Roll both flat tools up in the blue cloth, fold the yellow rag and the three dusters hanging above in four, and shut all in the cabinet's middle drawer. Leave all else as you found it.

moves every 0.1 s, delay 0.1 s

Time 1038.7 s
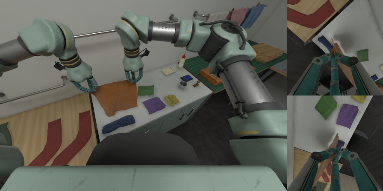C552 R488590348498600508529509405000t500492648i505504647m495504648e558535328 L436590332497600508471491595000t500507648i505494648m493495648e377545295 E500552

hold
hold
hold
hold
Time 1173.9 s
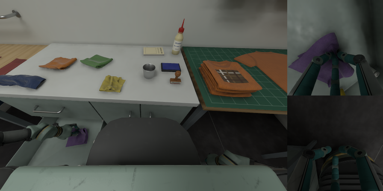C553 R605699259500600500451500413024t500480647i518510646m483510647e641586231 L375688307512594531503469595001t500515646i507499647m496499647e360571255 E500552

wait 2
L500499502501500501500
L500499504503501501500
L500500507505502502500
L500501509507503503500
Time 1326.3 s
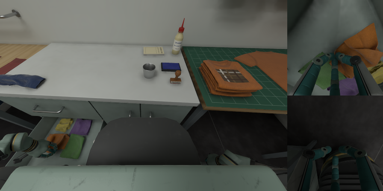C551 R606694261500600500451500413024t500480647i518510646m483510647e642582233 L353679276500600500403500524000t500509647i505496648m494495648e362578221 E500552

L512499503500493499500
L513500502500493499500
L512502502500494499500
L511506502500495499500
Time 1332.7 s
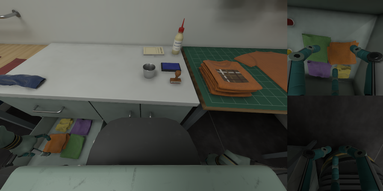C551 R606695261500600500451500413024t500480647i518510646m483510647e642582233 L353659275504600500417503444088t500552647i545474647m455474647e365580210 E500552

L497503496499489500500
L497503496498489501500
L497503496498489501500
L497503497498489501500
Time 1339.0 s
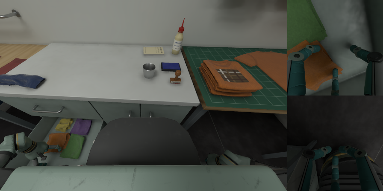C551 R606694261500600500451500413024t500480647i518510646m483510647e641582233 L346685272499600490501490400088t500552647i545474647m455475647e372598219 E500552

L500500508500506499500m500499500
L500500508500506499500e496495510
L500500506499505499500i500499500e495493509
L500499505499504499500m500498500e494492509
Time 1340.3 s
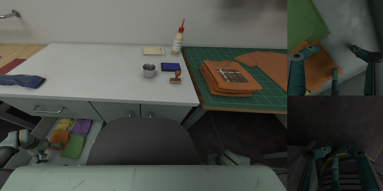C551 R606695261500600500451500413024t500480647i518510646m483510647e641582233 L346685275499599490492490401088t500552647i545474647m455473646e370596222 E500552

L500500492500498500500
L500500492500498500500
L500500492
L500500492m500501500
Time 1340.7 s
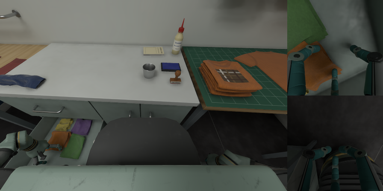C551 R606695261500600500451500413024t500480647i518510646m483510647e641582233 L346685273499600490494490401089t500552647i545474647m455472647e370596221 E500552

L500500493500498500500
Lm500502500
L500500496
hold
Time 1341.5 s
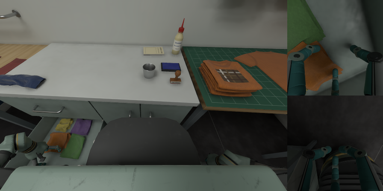C551 R606695261500600500451500413024t500480647i518510646m483510647e641582233 L346685271499599490495490401088t500552647i545474647m454475646e370595219 E500552

L500497499m501500500
L500493500501500500500
L500488500
L500482502502500500500
L501480503503500499500
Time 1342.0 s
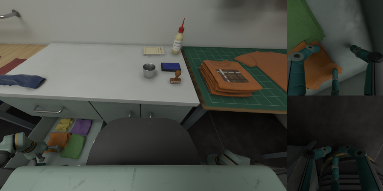C551 R606695261500600500451500413024t500480647i518510646m483510647e642582233 L346683271499600491495491401088t500552647i545474647m455475646e369594218 E500552

L501482505503500499500
L501486507503500500500m500499500
L500488509503500500500
L501490512503500500500
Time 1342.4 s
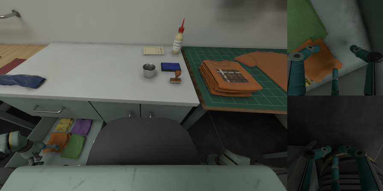C551 R606695261500600500451500413024t500480647i518510646m483510647e641582233 L346678273500600494495494400088t500552647i545474647m455474646e368591216 E500552

L501491516503500500500
L502493520504500500500
L502494522
L502496521503500500500
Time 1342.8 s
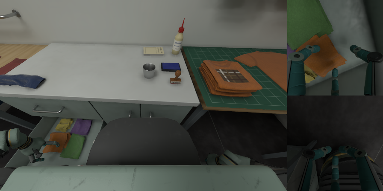C551 R606695261500600500451500413024t500480647i518510646m483510647e642582233 L346675279500600497495497400088t500552647i545474647m455474646e368592219 E500552

L502497519
L501498513502500500500
L501498508
hold
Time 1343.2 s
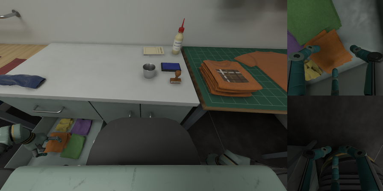C551 R606695261500600500451500413024t500480647i518510646m483510647e642582233 L347675285499600500495499400088t500552647i545474647m455474646e368592222 E500552

hold
hold
L500499499t500488500i508496500m492496500
Li505498500m495498500
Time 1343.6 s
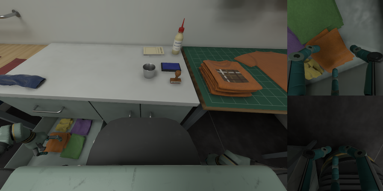C551 R606695261500600500451500413024t500480647i518510646m483510647e642582233 L347675285500600500495500400089t500549647i547473647m453473647e368592222 E500552

Lt500490499i504498500m496498500
Li502499501m498499501
Li502499501
Li502499501m498499501
Li503498500m498498500
Li503498500m497498500
Li503498500
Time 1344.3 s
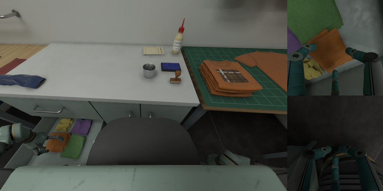C551 R606695261500600500451500413024t500480647i518510646m483510647e642582233 L347675285500600500495500400094t500539646i555468648m446468648e368592222 E500552

hold
Li502499500m498499500
Li502499500
hold
Li502499500m498499500
Lm496498500
Li502499501m491495498
Lm491495497
Li502499500m491495497
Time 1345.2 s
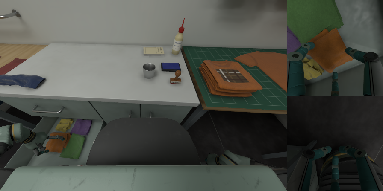C551 R606695261500600500451500413024t500480647i518510646m483510647e642582233 L347675285500600500495500400103t500539646i559466648m438464647e368592222 E500552

Li503498500m491495497
Li503498500m492495497
Li503498500m492495496
Li503498500m492495496
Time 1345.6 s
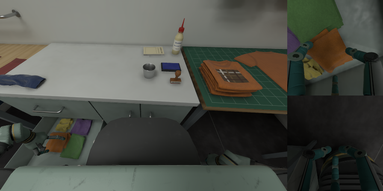C551 R606695261500600500451500413024t500480647i518510646m483510647e642582233 L347675285500600500495500400113t500539646i562464648m428458643e368592222 E500552

Lt500499500i503498499m492495495
Li504498499m492495495
Lt500498499m492496495
Li503499500m494497496
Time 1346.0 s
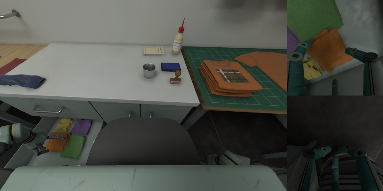C551 R606695261500600500451500413024t500480647i518510646m483510647e642582233 L347675285500600500495500400123t500538646i566462648m418453638e368592222 E500552

Lt500498499i503499500m495497497
Li503498499
Lm496498498
L500502500501500500500m496498498
L500506501t500499500m496498498
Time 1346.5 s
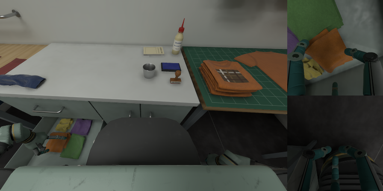C551 R606695261500600500451500413024t500480647i518510646m483510647e642582233 L347675285500600500495500400132t500536645i570459647m410448633e368593222 E500552

L500511502502500499500t500499499m496498497
L500513502m496498496
L500514502503500500500t500499499m496497496
L500514502
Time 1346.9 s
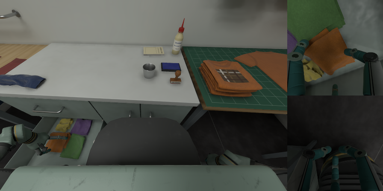C551 R606695261500600500451500413024t500480647i518510646m483510647e642582233 L347679286500600502495502400134t500535644i571459646m406446630e369596223 E500552

L501514502503500500500
L501514503m498499498
L500512502502500500500
L500510502502500500500
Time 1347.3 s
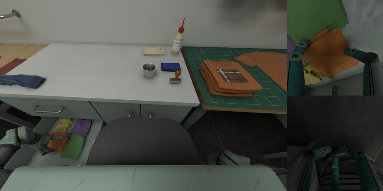C551 R606695261500600500451500413024t500480647i518510646m483510647e642582233 L347684287500600505495505400135t500534644i571459646m404444628e371599224 E500552

L500506501
hold
hold
hold
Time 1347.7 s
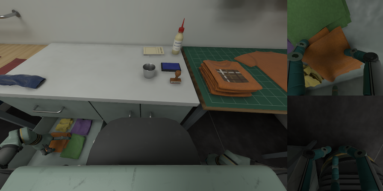C551 R606695261500600500451500413024t500480647i518510646m483510647e642582233 L347686287500600506495506400135t500534644i571459646m404444628e372601224 E500552

L498499499
L497499499
L497499499
L497499499
L498500499
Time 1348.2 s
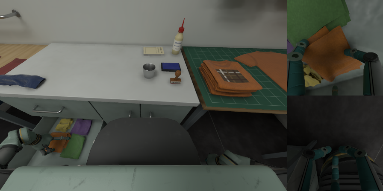C551 R606695261500600500451500413024t500480647i518510646m483510647e641582233 L346686287500600506495506400135t500534644i571459646m404444628e372601224 E500552

L499501500
L500501500
hold
hold
Lt500494502
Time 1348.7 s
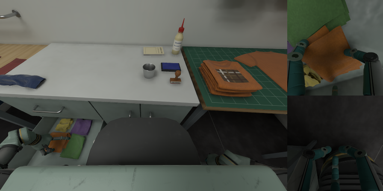C551 R606695261500600500451500413024t500480647i518510646m483510647e641582233 L345686287500600506495506400135t500534643i571459646m404444628e372601225 E500552

Lt500497504
Lt500497504
Lt500496503
Lt500494502
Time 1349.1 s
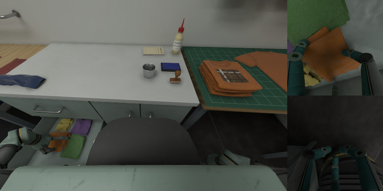C551 R606695261500600500451500413024t500480647i518510646m483510647e641582233 L345686287500600505495505400131t500528647i571459646m404444628e372600225 E500552

Lt500492501
Lt500491499
Lt500490498
Lt500490498
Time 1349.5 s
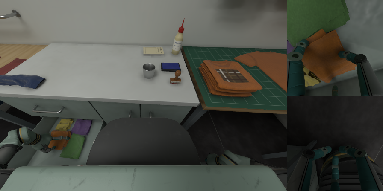C551 R606695261500600500451500413024t500480647i518510646m483510647e641582233 L345686287500600505495505400123t500515645i571459646m404444628e372601225 E500552

Lt500490498
Lt500492499
Lt500496500
Lt500499501
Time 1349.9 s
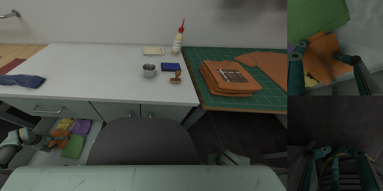C551 R606695261500600500451500413024t500480647i518510646m483510647e641582233 L346686287500600506495506400116t500504644i571459646m404444628e372601225 E500552

Lt500501501
Lt500502501
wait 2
L500496499
L500491499
L500482499t500502501
L500475500t500501501
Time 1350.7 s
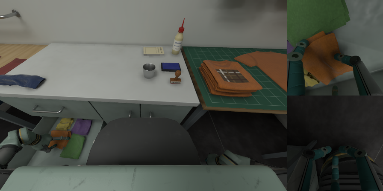C551 R606695261500600500451500413024t500480647i518510646m483510647e641582233 L346686287500600506495506400116t500506645i571459646m404444628e372600224 E500552

L500470500500502500500
L501468499500505499500
L501467499500509499500
L503468498500511498500
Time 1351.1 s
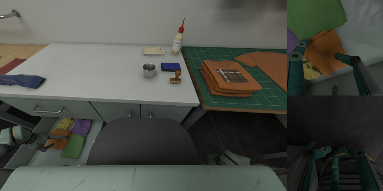C551 R606695261500600500451500413024t500480647i518510646m483510647e642582233 L346676287501600506492506400117t500507646i571459646m404444628e368593221 E500552

L504468497500512498500
L504468495500512498500
L505468494500512498500
L506468493500512498500
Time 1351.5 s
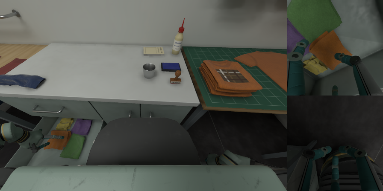C551 R606695261500600500451500413024t500480647i518510646m483510647e642582233 L347666286503600506479506402117t500507646i571459646m404444628e365585219 E500552

L507469493501512498500
L507470492500512498500
L506474493500510499500
L505480494500508499500
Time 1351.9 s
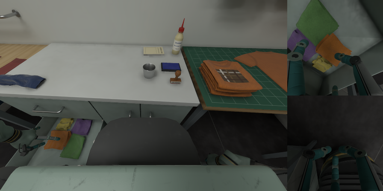C551 R606695261500600500451500413024t500480647i518510646m483510647e642582233 L348657284506600506468507405117t500507646i571459646m404444628e364581216 E500552

L503487496
hold
hold
hold
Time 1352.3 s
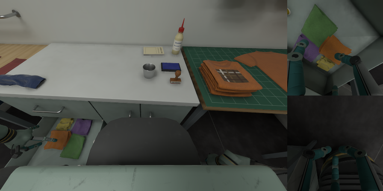C551 R606695261500600500451500413024t500480647i518510646m483510647e641582233 L350652283507600505462507408117t500507646i571459646m404444628e363578214 E500552

L500499499
hold
Lt500522503i471517501m539523520
L499501500t500538501m553531520
L497503502500498500500i476514499
L495506504500497500500t500518498m526515501
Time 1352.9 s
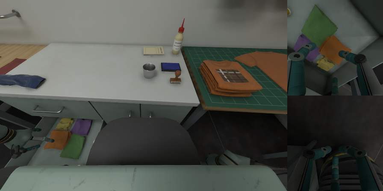C551 R606695261500600500451500413024t500480647i518510646m483510647e642582233 L350653282507600505462507408090t500527648i549472649m434462646e363578214 E500552

L493508506500495501500i496502499
L492510507499495501500
L491511507499494501500
L492511508499494501500
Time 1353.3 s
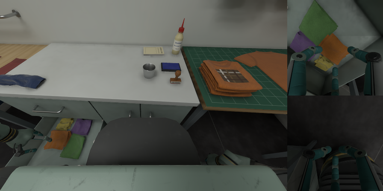C551 R606695261500600500451500413024t500480647i518510646m483510647e642582233 L348655284506600505466507406076t500545646i540477647m460477647e363579216 E500552

L492512507499494501500
L493512507500494501500
L493513507500493501500
L493513507500493501500
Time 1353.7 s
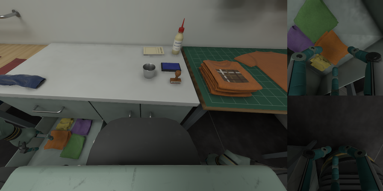C551 R606695261500600500451500413024t500480647i518510646m483510647e642582233 L345660287505600504472505404075t500545646i539477647m460477647e363580221 E500552

L493513507499493501500
L494513507499494501500
L495513507499494501500
L495514507500494501500
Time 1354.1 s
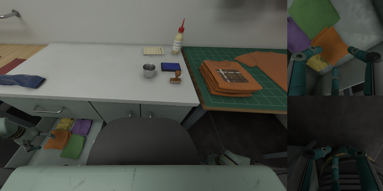C551 R606695261500600500451500413024t500480647i518510646m483510647e642582233 L343664289504600503479504402075t500545646i539477647m460477647e363583225 E500552

L495514506500494501500
L495514506500494502500
L496514506500494502500
L496515506500494502500
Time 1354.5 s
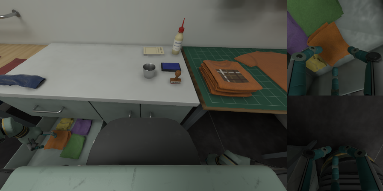C551 R606695261500600500451500413024t500480647i518510646m483510647e642582233 L341670292503600503487503401075t500545646i539477647m460477647e365588229 E500552

L497514505500495501500
L498513505500495501500
L498511504500496501500
L499508503500497501500
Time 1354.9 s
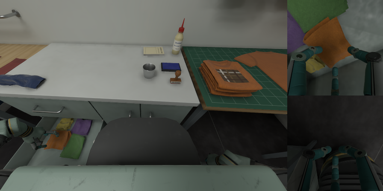C551 R606695261500600500451500413024t500480647i518510646m483510647e642582233 L340675294501600503492503400075t500545646i539477647m460477647e366592232 E500552

L499505501500498501500
hold
hold
L500499500
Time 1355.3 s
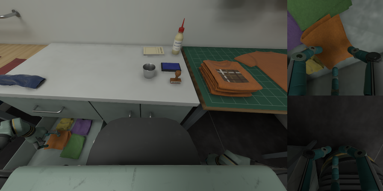C551 R606695261500600500451500413024t500480647i518510646m483510647e642582233 L339677294500600503495503400075t500545646i539477647m460477647e367593233 E500552

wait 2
L500501500
L500504500
L500508500
L500510499
